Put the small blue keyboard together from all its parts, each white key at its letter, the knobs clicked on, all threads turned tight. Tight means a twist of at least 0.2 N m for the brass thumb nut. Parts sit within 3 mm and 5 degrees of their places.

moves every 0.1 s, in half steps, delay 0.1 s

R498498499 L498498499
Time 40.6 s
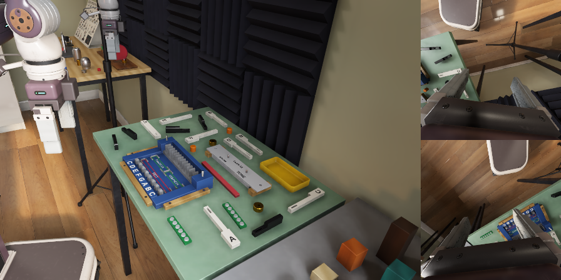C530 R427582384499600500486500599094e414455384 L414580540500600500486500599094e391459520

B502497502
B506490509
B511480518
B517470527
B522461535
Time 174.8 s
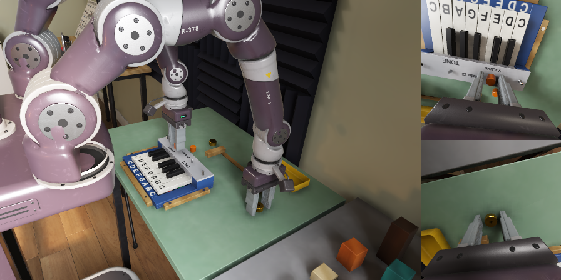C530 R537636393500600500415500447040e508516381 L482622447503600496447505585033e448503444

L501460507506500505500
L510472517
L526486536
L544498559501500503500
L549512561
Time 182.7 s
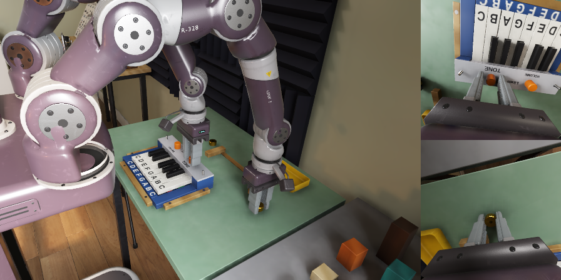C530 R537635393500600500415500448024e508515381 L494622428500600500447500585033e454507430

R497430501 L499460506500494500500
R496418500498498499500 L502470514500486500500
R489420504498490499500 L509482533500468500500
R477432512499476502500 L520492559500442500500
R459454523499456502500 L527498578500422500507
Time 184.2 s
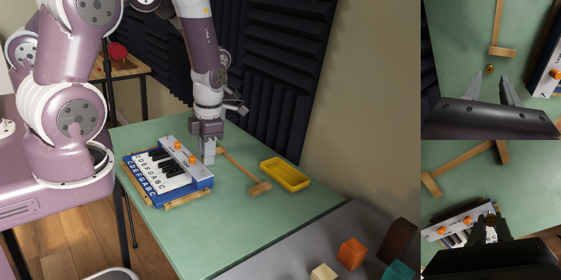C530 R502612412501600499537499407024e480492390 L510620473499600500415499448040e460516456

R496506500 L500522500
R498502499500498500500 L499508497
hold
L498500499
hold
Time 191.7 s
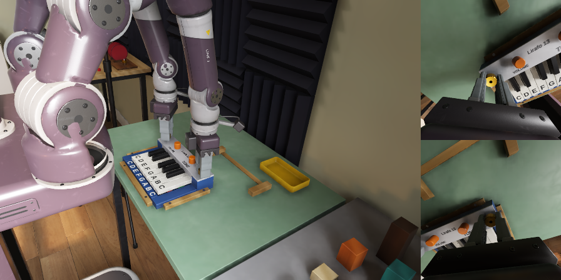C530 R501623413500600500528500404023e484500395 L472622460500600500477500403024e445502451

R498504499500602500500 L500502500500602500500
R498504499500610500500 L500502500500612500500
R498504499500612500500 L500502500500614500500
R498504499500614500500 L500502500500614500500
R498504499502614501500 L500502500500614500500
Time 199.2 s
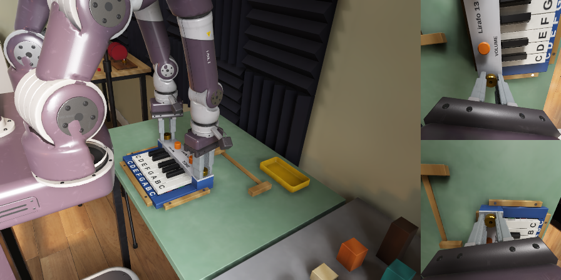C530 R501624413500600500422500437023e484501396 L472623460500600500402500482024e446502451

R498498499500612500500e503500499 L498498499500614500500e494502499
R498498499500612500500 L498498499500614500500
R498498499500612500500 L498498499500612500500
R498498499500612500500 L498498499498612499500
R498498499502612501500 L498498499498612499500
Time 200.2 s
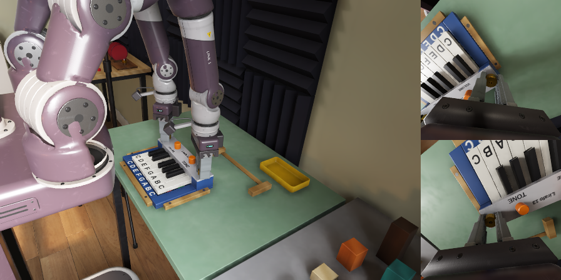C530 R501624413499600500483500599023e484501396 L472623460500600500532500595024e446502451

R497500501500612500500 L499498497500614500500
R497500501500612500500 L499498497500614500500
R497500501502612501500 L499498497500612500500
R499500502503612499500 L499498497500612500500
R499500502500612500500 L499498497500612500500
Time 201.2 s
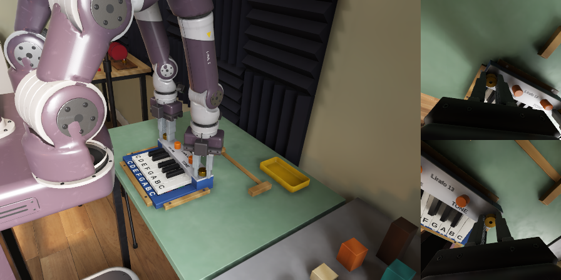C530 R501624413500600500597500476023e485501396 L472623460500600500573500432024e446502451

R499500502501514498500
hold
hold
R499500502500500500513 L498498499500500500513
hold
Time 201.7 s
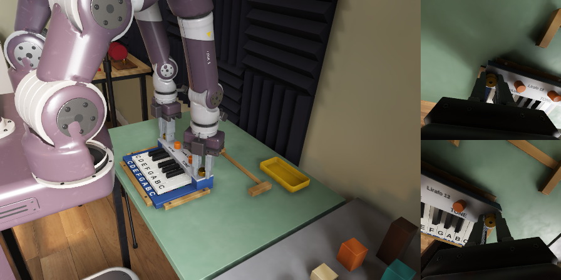C530 R501624413500600500593500464023e485501396 L472623460500600500564500423024e446502451

hold
hold
R498500499503496499500 L498498499500496500500
R498500499503474499500 L498498499500474500500
R499500497500446500500 L498500499500446500500
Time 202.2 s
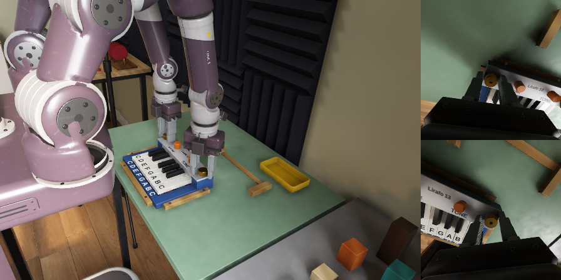C530 R501624413500600501594500467036e485501396 L472623460500600500567500425037e446502451

R499500497498418499500 L499500497500418500500
R498500499498400499500 L499498497500400500500
R498500499500390500500 L498498499500392500500
R499500497500388500500 L500498500500388500500
R499500497501386498500 L500498500500386500500
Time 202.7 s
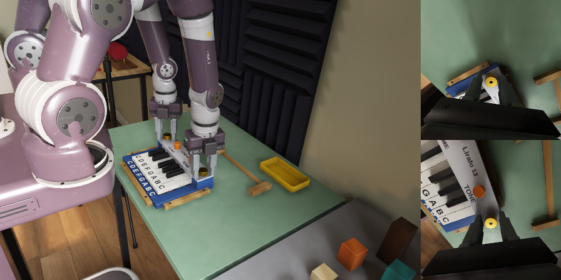C530 R501624413499600500588500548036e485501396 L472623460501600500600499500037e446502451

R498500499500388500500 L498498499500388500500
R498500499500388500500 L498498499499388502500
R501500498500388500500 L499498497499388502500
R501500498500386500500 L499500497502388501500
R500500500500388500500 L498500499502388501500
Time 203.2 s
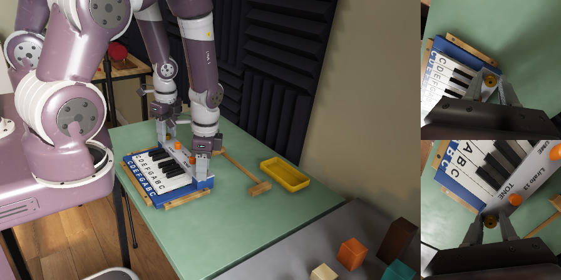C530 R501624413499600500503500600036e484501396 L472623460500600500550500586037e446502451

R498500499500388500500 L498498499500388500500
R498500499500388500500 L498498499500388500500
R496500498500386500500 L498498499500388500500
R498500499500388500500 L498498499500388500500
R498500499500388500500 L500498500500388500500
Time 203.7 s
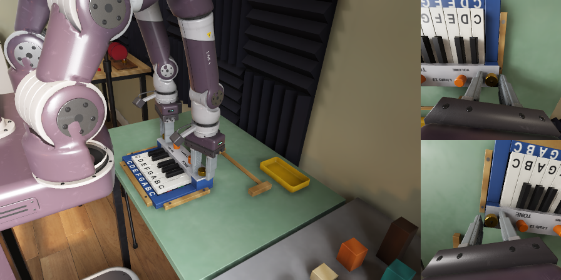C530 R501624413499600500415500552037e484501395 L472623460500600500451500587037e446502451

R497500501500388500500 L500500500500388500500
R497500501501388498500 L498500499500388500500
R498500499501388498500 L498498499500388500500
R498500499498388499500 L498498499501388498500
R500500500498388499500 L498498499503388499500
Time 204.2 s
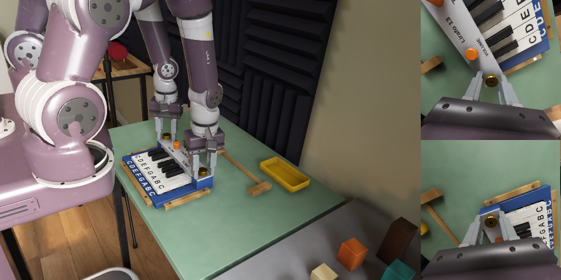C530 R501624413500600500412500453036e484501395 L472623460500600500400500501037e446502451

R500500500500388500500 L498498499500388500500
R499500497500386500500 L498498499500388500500
R499500497500388500500 L498498499500388500500
R498500499501390498500 L499500497500390500500
R498500499501404498500 L498500499500404500500
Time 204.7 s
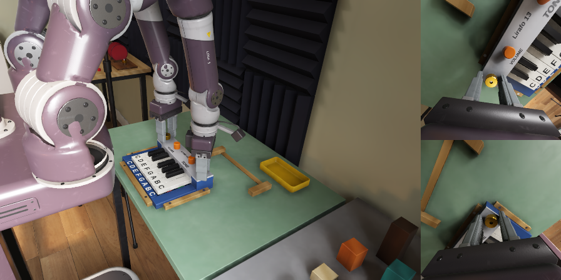C530 R501624413500600500495500400036e484501396 L472623460500600500448500415037e446502451

R498500499500424500476 L498498499500424500476
R499500497500454500500 L500498500500456500500
hold
L500498500502498501500
R500500500500504500500 L500498500502504501500
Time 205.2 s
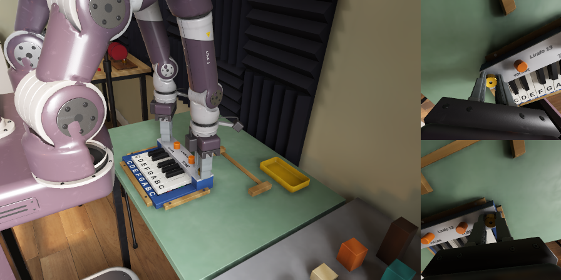C530 R501624413500600500541500409023e484501396 L472623460500600499492499400024e446502452

R500500500500526500500 L500498500500526500500
R500500500501554498500 L498498499500552500500
R500500500501582498500 L498498499500582500500
R500500500500602500500 L498498499500602500500
R498500499500612500500 L500498500500610500500
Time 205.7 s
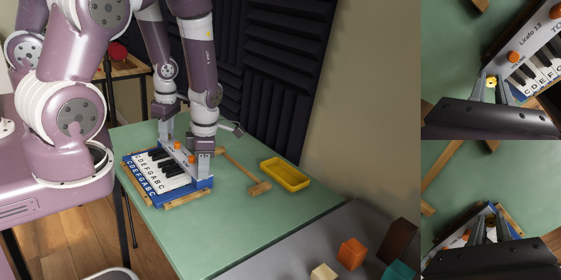C530 R501624413500600500497500400023e484501396 L472623460499600500448500414023e446502451

R498500499500614500500 L500498500500612500500
R499500497500612500500 L500498500498612499500
R498500499500612500500 L498498499498612499500
R498500499500614500500 L498498499500612500500
R498500499500612500500 L500498500500612500500
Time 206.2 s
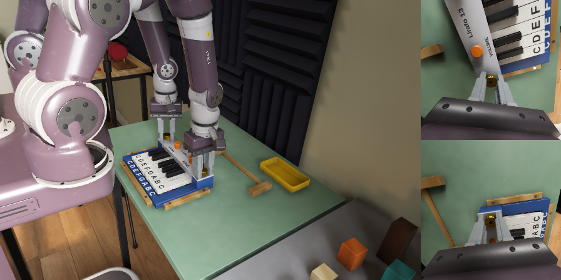C530 R501624413500600499412500452023e484501396 L472623460500600500400500501023e446502451

R498500499500612500500 L500498500500612500500
R498500499500614500500 L500498500500614500500
R498500499500612500500 L500498500500612500500
R498500499500612500500 L500500500500612500500
R498500499500612500500 L501500498500612500500
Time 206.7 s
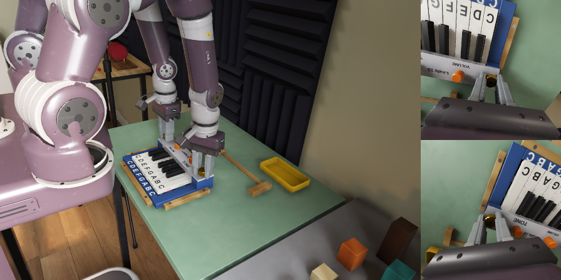C530 R501624413500600499414500551023e484501395 L472623460500600501450500587023e446502451

R498500499500614500500 L501500498500612500500
R498500499500614500500 L501500498500612500500
R498500499500614500500 L501500498499614502500
R498502499500612500500e508496506 L501500498499612502500e496504498
R498502499502612501500 L501500498500612500500
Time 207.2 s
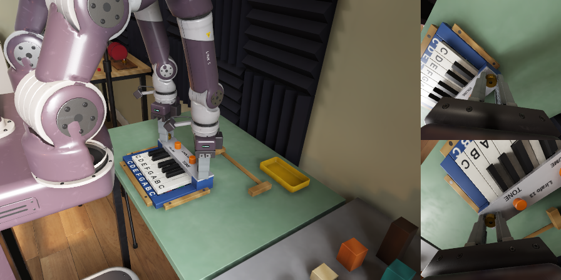C530 R501624413500600500502500600023e484501395 L472623460500600500550500587024e446502452

R500502500502612501500 L502500496498612499500
R500502500502612501500 L500500496498614499500
R500502500502612501500 L500500496500612500500
R498502499502614501500 L500500496500612500500
R498502499502614501500 L499500497500612500500
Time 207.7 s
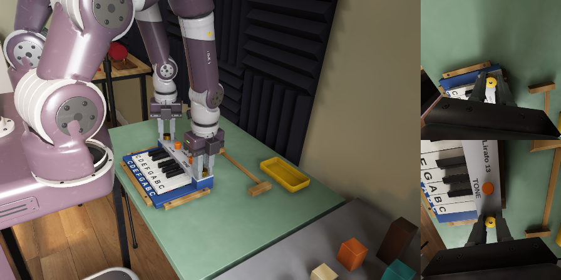C530 R501624413500600500587500550023e485501396 L472623460500600500600500501023e446502451

R497502501502612501500 L499500497499610502500
R497502501503596499500 L497500497499596502500
R497502501500574500500 L497500497500576500500
R498502499500546500500 L497500497500544500500
L497500497499516502500
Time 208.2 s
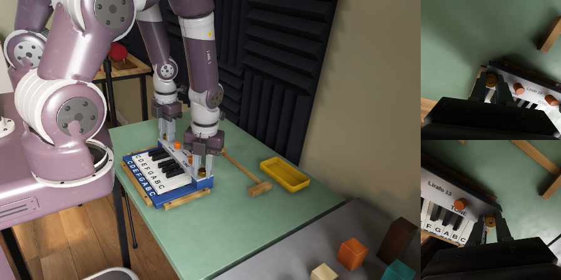C530 R501624413500600500595500468023e485501396 L472623460500600500567500426023e446502451

hold
hold
R499502502500500500513 L497500497500500500513
hold
hold
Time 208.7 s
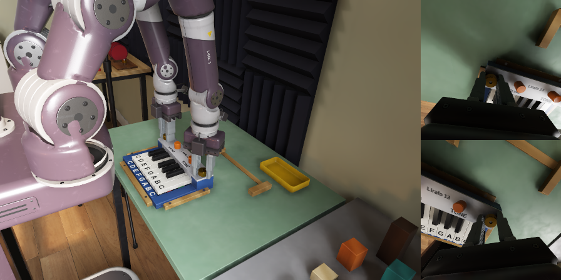C530 R501624413500600500593500464036e485501396 L472623460500600500564500423036e446502451

R498502499 L498498499
R498502499501496498500 L497498501499496502500
R498502499501474498500 L497498501500474500500
R498502499500446500500 L498500499500446500500
R497502497500418500500 L499498497500418500500
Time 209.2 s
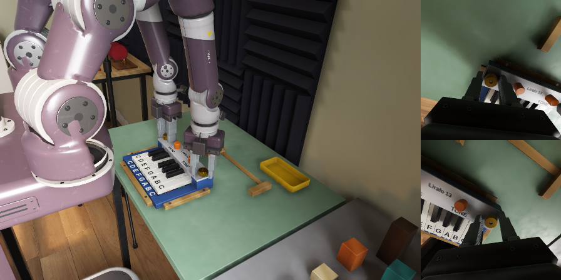C530 R501624413500600500597500476036e485501397 L472623460500600500574500432036e446502451

R499502497500396500500 L499498497500398500500
R499502497501388498500 L498498499500390500500
R499502497501386498500 L498500499500388500500
R499502497500386500500 L500500500500388500500
R501502498500386500500 L501498498500388500500
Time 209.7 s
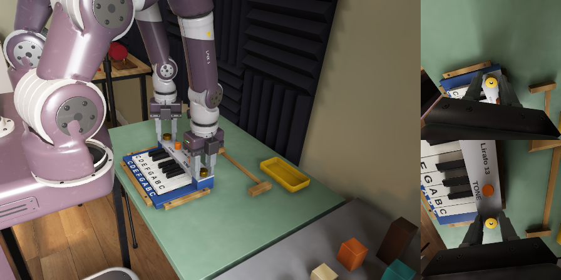C530 R501624413500600500576500565036e485501396 L472624460500600500598500521036e446502452

R501502498500388500500 L501498498502388501500
R501502498500388500500 L499498497502388501500
R501502498501388498500 L498498499500388500500
R498502499500388500500 L498498499500388500500
R499502502500386500500 L498500499500388500500
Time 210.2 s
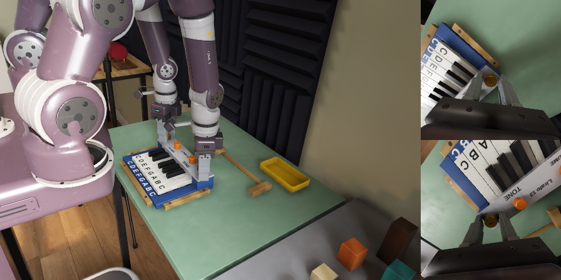C530 R501624413500600500482500598036e485501396 L472623460500600500531500595036e446502451

R500502500500386500500 L500500500500388500500
R496502498500386500500 L500498500500386500500
R495502498500388500500 L498498499500388500500
R496502498498388499500 L498498499500388500500
R497502501498388499500 L497500501500388500500
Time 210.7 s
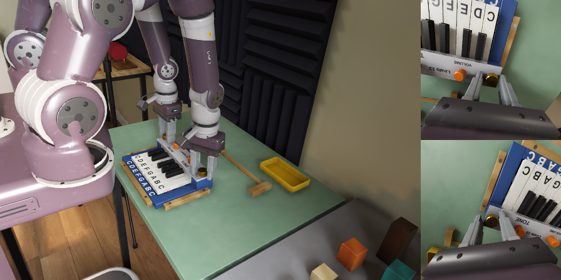C530 R501624412500600500406500534037e485501396 L472623460500600500434500575036e446502451

R497502501500388500500 L497500501500388500500
R497502497500386500500 L498498499501388498500
R498502495500386500500 L499498497501388498500
R499502497501386498500 L499498497500388500500
R500502500499388497500 L498498499500388500500
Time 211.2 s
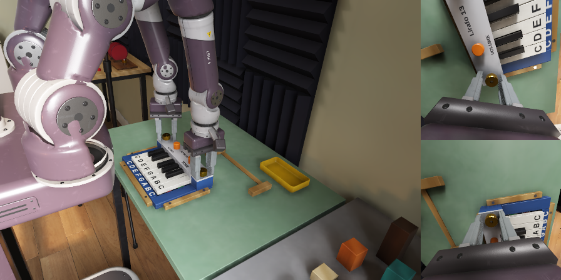C530 R501624413500600500423500436036e485501396 L472623460500600500402500481036e446502451

R500502500499388497500 L500498500500386500500
R501502498500388500500 L501500498500386500500
R502502496500390500500 L499500497500390500500
R502502496501402498500 L499498497502406501500
R501502498501422498476 L498498499502426501476
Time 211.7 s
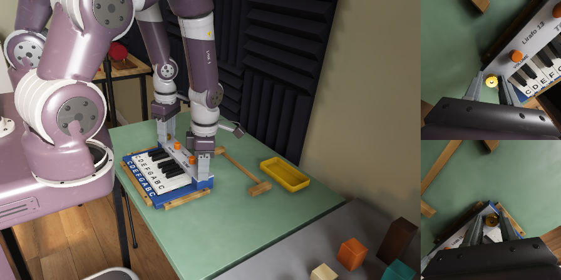C530 R501624413500600500514500401036e485501396 L472624460500600500465500406036e446502452

R500502500501456498500 L498498499500456500500
R500502500501484498500 L501498498
hold
R502502501501504498500 L501498498500502500500
R502502501501526498500 L501498498500524500500
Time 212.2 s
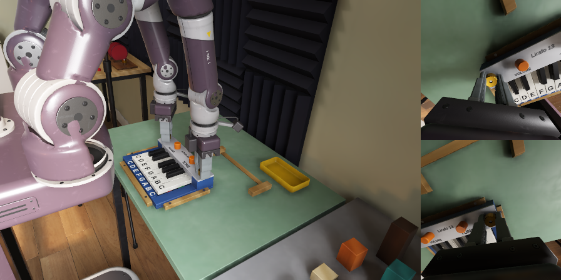C530 R501624413500600500541500409023e485501396 L472623460500600500492500400024e446502451

R502502501501554498500 L501498498500554500500
R502502501501582498500 L501498498500584500500
R500502500501604498500 L501498498498602499500
R500502500501614498500 L501498498498612499500
R500502500500616500500 L499498497500614500500
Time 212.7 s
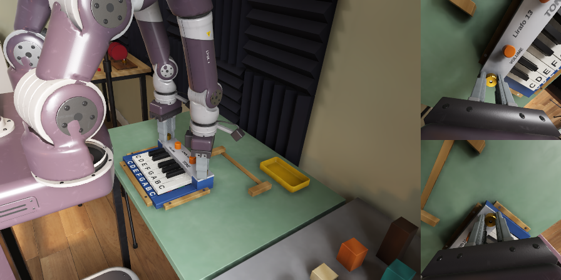C530 R501624413500600499477499403023e485501396 L472624460500600500433500426024e446502451

R501502498502614501500 L499498497500612500500
R501502498501614498500 L499498497500612500500
R501502498500616500500 L499498497500612500500
R499502497500616500500 L499498497500612500500
R499502497500616500500 L499498497500612500500
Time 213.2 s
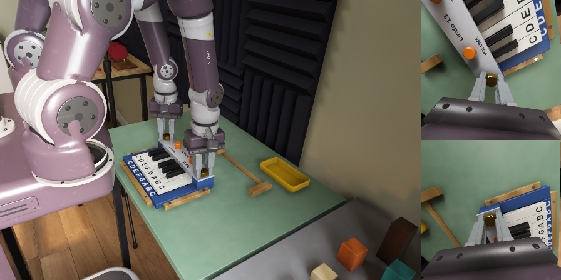C530 R501624413500600499404500471023e484501396 L472624460500600501402500521024e446502451

R499502497500614500500 L499498497499612502500
R497502497500616500500 L498498499499612502500
R497504497500616500500 L496498498500612500500
R496504498500614500500 L496498498500612500500
R496504498500614500500 L498500499500612500500
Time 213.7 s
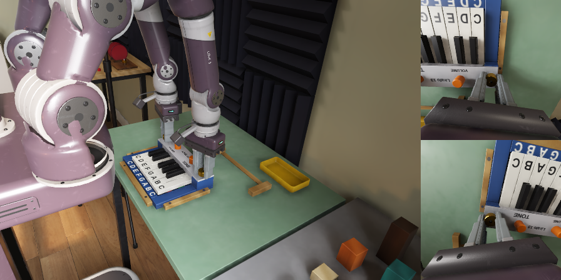C530 R501624413499600499426500568023e485501396 L472624460500600500469500595024e446502451

R496504498500616500500 L498500499500614500500
R496504498500616500500 L498500499500614500500
R496504500502616501500 L500500500500612500500
R496504500502616501500 L500500500500612500500
R496504500502614501500 L499500502500612500500
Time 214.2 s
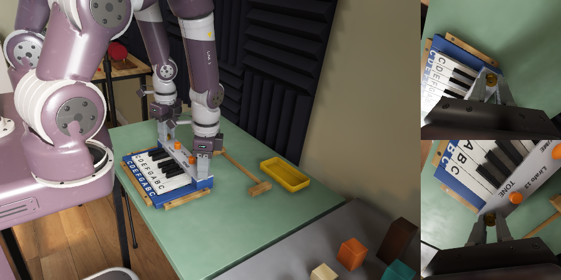C530 R501624413500600500521500598023e485501396 L472624460501600500567500575024e447502451

R497504503502616501500 L499500502500612500500
R497504503502616501500 L500500500500612500500
R497504503502616501500 L500500500500612500500
R498504504502614501500 L500500500500612500500
R498504504502614501500 L500500500500610500500
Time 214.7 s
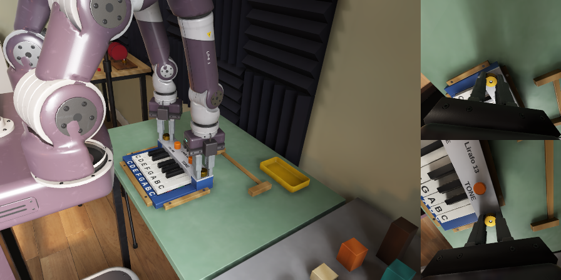C530 R501624412500600500595500531023e485501396 L472624460500600500598500480024e447502452

R498504504502598501500 L500500500500596500500
R500504504503580499500 L500500500500576500500
R500504504503548499500 L500500500500544500500
L500500500500516500500
hold
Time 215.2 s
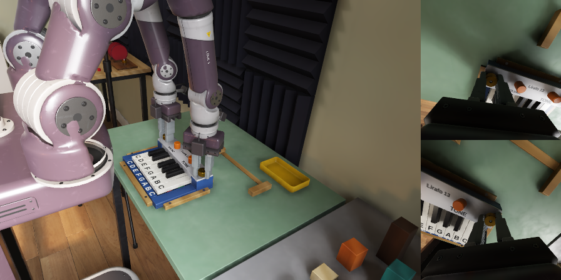C530 R501624412500600500594500466023e485501396 L472624460500600500565500424024e447502452

hold
R501504503503504499513 L501500498500500500513
hold
L500500500
hold
